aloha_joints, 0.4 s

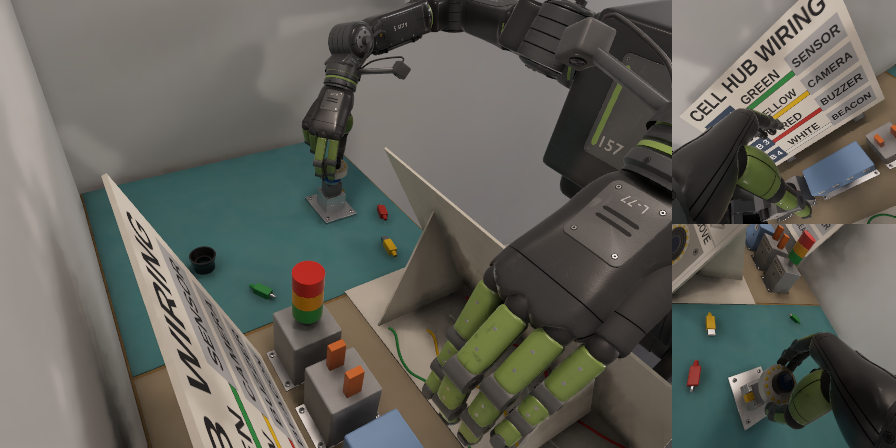R joints 111 108 -118 120 -80 54 147, 329 -397 101, 0 1 -100, 77 64 1, 48, tips 15 14 124, 24 77 125, 6 77 125, -10 43 56, -22 42 51. L joints 88 35 -55 103 61 -105 54, 518 149 323, 0 0 -100, -100 0 0, 96, tips 15 12 123, 21 -106 124, 4 -106 125, -13 -107 122, -28 -104 102. Torso joints 447. Base. Camera 729 247 588, -42 -65 -64, -86 50 6
[1.533, 0.610, -0.960, 1.803, 1.063, -1.837, 0.951, 1.00, 0.015, 0.012, 0.123, 0.021, -0.106, 0.124, 0.004, -0.106, 0.125, -0.013, -0.107, 0.122, -0.028, -0.104, 0.102, 1.946, 1.886, -2.062, 2.092, -1.392, 0.938, 2.565, 0.50, 0.015, 0.014, 0.124, 0.024, 0.077, 0.125, 0.006, 0.077, 0.125, -0.010, 0.043, 0.056, -0.022, 0.042, 0.051, 0.447, 0.000, 0.000, 0.000]

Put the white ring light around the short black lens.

[1.533, 0.610, -0.960, 1.803, 1.063, -1.837, 0.951, 1.00, 0.015, 0.012, 0.123, 0.021, -0.106, 0.124, 0.004, -0.106, 0.125, -0.013, -0.107, 0.122, -0.028, -0.104, 0.102, 1.945, 1.885, -2.065, 2.089, -1.391, 0.934, 2.562, 0.63, 0.015, 0.006, 0.124, 0.024, 0.085, 0.125, 0.006, 0.085, 0.125, -0.010, 0.043, 0.057, -0.021, 0.042, 0.051, 0.447, 0.000, 0.000, 0.000]
